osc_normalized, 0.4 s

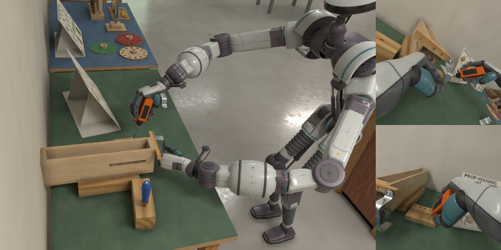R 938 -42 958, 30 37 -88, 94 3 33, 36, tips 20 29 153, 29 84 155, 5 86 154. L 869 129 897, 5 -96 -26, -100 -5 0, 2, tips 21 -45 153, 29 -67 154, 6 -67 155. Base. Camera 1193 1219 1888, -29 -75 -60, -96 26 13

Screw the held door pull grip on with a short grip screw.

[0.000, 0.000, 0.000, 0.000, 0.000, 0.000, 0.65, 0.000, 0.000, 0.000, 0.000, 0.000, 0.000, 0.000, 0.000, 0.000, 0.000, 0.000, 0.000, 0.000, 0.000, 0.000, 1.00, 0.000, 0.000, 0.000, 0.000, 0.000, 0.000, 0.000, 0.000, 0.000, 0.000, 0.000, 0.000]
